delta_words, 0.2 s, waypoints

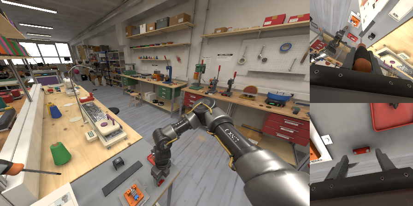R 34 633 364, 0 100 0, 71 0 70, 69. L -382 240 165, 44 81 38, -85 23 47, 31. Base. Camera 672, 0 40 92, 100 0 0

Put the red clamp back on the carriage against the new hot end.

R down 22 tipaway 1 close 9 L left 1 away 1 tipaway 0 close 31 B500500500
